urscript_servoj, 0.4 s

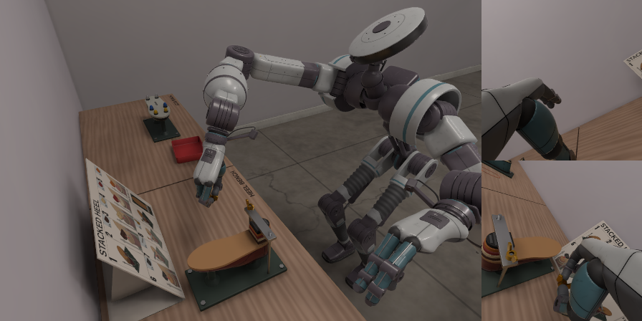R joints 142 22 -101 85 84 -53 30, 872 91 173, 5 -3 -100, 79 61 2, 2, tips 24 42 133, 27 72 135, 9 56 78. L joints 52 61 18 117 44 -63 24, 743 562 280, 61 10 -78, -78 -11 -62, 119, tips 21 14 152, 30 -130 154, 6 -130 154. Torso joints 287. Base. Camera 1097 730 761, -38 -74 -56, -88 47 -3
servoj([2.4746, 0.3842, -1.7681, 1.4838, 1.4703, -0.9310, 0.5275]) # right
rq_move(250) # right
set_thumb([0.024, 0.042, 0.133]) # right
set_index([0.027, 0.072, 0.135]) # right
set_middle([0.009, 0.056, 0.078]) # right
servoj([0.9107, 1.0647, 0.3064, 2.0411, 0.7597, -1.1066, 0.4165]) # left
rq_move(0) # left
set_thumb([0.021, 0.014, 0.152]) # left
set_index([0.030, -0.130, 0.154]) # left
set_middle([0.006, -0.130, 0.154]) # left
set_torso([0.287])
set_base([0.000, 0.000, 0.0000])

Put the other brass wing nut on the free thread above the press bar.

servoj([2.5817, 0.1763, -1.8030, 1.4681, 1.3678, -1.1250, 1.0589]) # right
rq_move(255) # right
set_thumb([0.025, 0.047, 0.130]) # right
set_index([0.028, 0.067, 0.133]) # right
servoj([0.9082, 1.0633, 0.3090, 2.0416, 0.7601, -1.1049, 0.4151]) # left
set_thumb([0.021, 0.013, 0.152]) # left
set_base([0.000, 0.000, 0.0004])
